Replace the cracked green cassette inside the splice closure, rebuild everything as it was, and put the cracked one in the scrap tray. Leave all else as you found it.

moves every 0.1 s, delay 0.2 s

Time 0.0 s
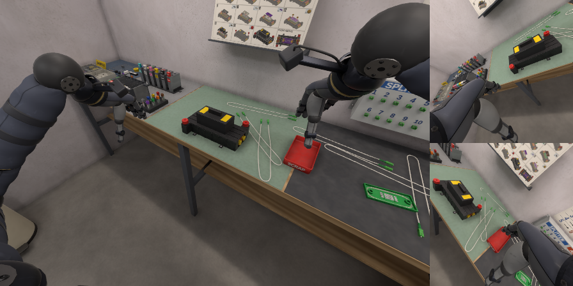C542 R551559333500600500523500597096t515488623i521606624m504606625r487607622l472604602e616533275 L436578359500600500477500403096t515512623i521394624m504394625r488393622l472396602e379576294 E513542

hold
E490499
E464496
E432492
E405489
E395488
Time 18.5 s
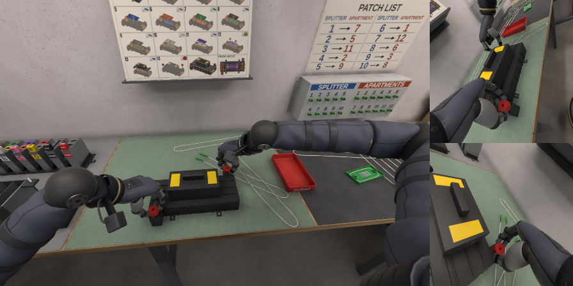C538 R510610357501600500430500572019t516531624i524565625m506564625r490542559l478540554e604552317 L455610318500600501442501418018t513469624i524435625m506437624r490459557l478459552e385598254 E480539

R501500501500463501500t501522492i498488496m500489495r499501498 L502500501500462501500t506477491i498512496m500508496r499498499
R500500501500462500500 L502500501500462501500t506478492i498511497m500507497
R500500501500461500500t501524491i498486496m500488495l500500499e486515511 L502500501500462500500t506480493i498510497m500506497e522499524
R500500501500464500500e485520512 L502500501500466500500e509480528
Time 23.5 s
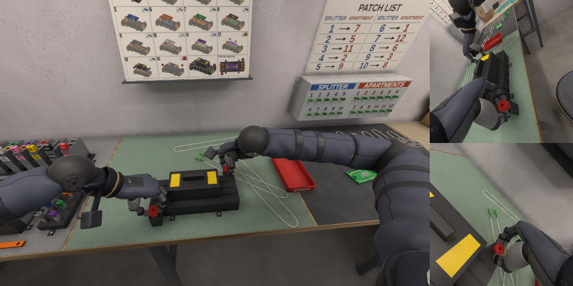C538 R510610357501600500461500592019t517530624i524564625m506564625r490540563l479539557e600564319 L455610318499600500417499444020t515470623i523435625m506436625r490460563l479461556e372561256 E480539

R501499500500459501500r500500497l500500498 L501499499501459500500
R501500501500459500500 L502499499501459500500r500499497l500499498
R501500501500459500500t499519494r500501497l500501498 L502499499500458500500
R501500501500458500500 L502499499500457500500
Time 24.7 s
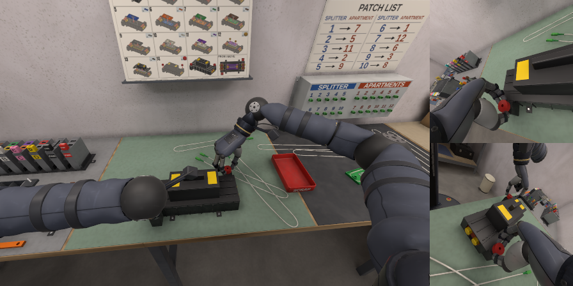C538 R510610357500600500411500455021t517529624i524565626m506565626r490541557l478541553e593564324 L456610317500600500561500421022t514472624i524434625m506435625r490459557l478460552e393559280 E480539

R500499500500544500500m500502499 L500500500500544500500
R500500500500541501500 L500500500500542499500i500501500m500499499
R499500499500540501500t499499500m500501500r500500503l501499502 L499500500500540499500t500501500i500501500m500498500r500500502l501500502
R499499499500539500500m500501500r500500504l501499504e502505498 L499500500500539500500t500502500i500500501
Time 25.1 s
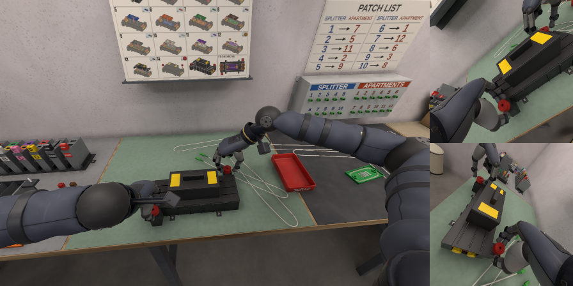C538 R510610357501600500402501519029t517525624i524569626m506569625r490540558l478540553e603561317 L456610318499600500500500400028t515474624i524431625m506432625r490459557l478460552e379556267 E480539

R499499500500539500500l500499503e496516502 L499500500500538500500i500499500r500500504l501501505
R500501500500539500500t499499500r500500502l500500502e490520506 L499500501500538499500t500502501
R500501501500538500500r500500502l500500502 L500500501500538499500i500499500l500500502
R499500501500538500500 L500500501500538500500r500500502l500500502
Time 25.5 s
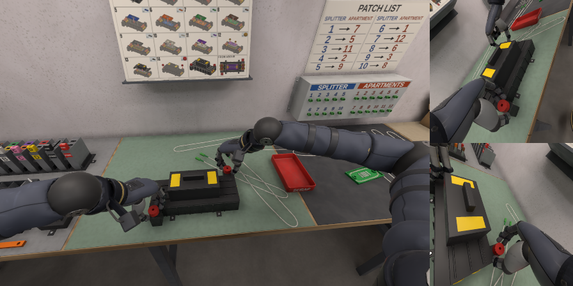C538 R510610357500600500429500571031t516524624i524570626m506570625r490540562l479539556e605564316 L456610317499600500444499417030t515475624i524431625m506430625r490460560l479460554e373554257 E480539

R499500500500538500500r500500502 L501500500500538500500r500500502e506514510
R500500500500541499500t499504500i500494499m500496500r500500503l501500502 L503500500500541500500t500495500i500505500m501501500r500500504l500501503e511525516
R501500501500546499500 L501500500500546500500m501500500
R499500501500540499500t500504500i500494500m500496500 L500500500500541500500t500495500i500505500
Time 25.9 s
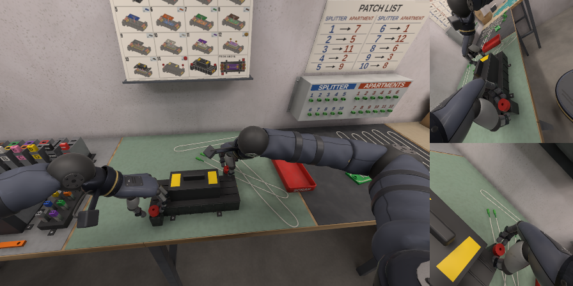C538 R510610357499600500479500598031t516523624i524570626m506570625r490540564l478539558e597569321 L455610318500600500408500460031t515477624i524430625m506431625r490460563l478461558e374555258 E480539

R499501500500523499500t500504500m500496500e477503511 L500500500500524500500m500499500
R500500499500499499500t501503500i499500500m500499500e501489503 L500500500500499500500t500494498i499503499m500503499l501499499e499498500
R501500499499471499500t501511497i499497498m500496498r500500498l500500498e527485490 L500500499500471501500t501487496i499506498m499507498r500500497l501499497e485491484
R502500499499456500500t502518494i499493497m500494497r500500497 L501500499500456501500e482483476
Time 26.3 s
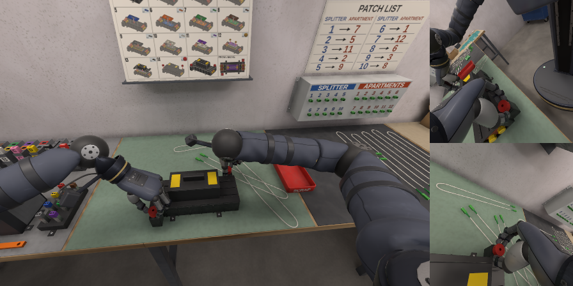C539 R510610357499600501532499595023t514526624i524564626m506565625r490540566l479539559e583572328 L456610318500600500401500513025t515472625i524435626m507431625r490460566l478461560e380562266 E480539

R502499499500456500500t501521493i499490497m500492497l501500497 L501499499500456500500i499506498
R501499500500460500500t500519494m500492497r500500497 L501499500501460499500t502487496i499507498m500506498r500500497l501500498e491482486
R501499501500462500500t499519494i498487497m500490497r500500497l501500497 L501499500501463499500l501500498
R501499501500463501500 L500499500500464500500t503485496i499508498m500506498r500500497l500500498e500486499
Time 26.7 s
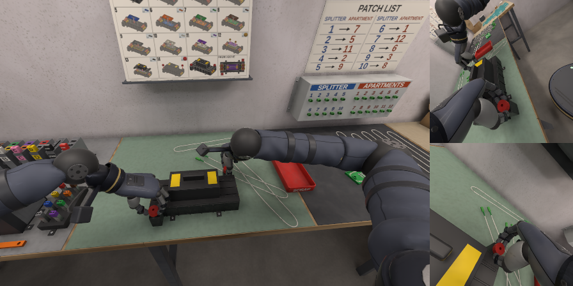C538 R510610357500600500473500596020t516530624i524565625m506564624r491540563l479539557e598566320 L455610318499600500411499454020t514470624i524436625m506434624r490460563l479460557e372554257 E480539

R501500501500464501500r499500497l500500498 L500500500499464500500t503484496m500508498r500500497l500500498
R501500501500463500500i498489496r499500497l500500498 L501500500500462500500t503484495m500508497l500500498
R501500501500460500500 L500499500500460500500t503483495i498509497r500499497l500499498
R501500501500457500500 L500499500500458500500t503482494i498510497m499509496l500499498e516505524
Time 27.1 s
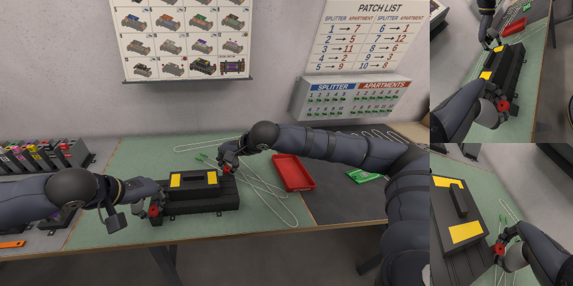C538 R510610357500600500432500573019t516529624i524564625m506564625r491540560l479539554e604564315 L455610317500600500441500419020t514469624i524436625m506434625r491460560l479460554e372551257 E480539

R502500501500456500500r500501498l500501499 L501499500500456500500t503480493i498512496m499511496
R501500501500456500500 L501500501500455500500r499499499l500499499e527503535
R501500502499453500500 L500500501500453500500r499499499l500499499
R501500502499450500500t500518494i499490497m499491496r500501499l500501499e482506512 L500499500499450501500t503482494i498510497m500509497e539496538
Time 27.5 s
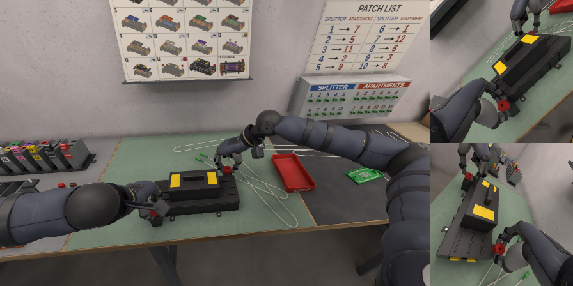C538 R510610357501600501402501519019t516530624i523564625m506564625r490540558l479539553e603564316 L456611317500600500500500400019t515469624i524436625m506434625r491459557l479459552e379554266 E480539

R500500501500462501500t500508498i500495499m500496499e474506516 L500499500499462501500t501492498i499504499m500504499e533486527
R500500501499481500500t500499500i500501500m501500500r500499500l500500501 L500499500500482501500t500501500i500499500m500499500r501501501l500501501e517486513
R500500500500494500500t500498500i499502500m500502500r500499501l500499501 Lt500502500i500498500m500498500
R500500500500498500500t499497500i499503500m500503500 L499500499500499500500t500502500i500497500m500497500
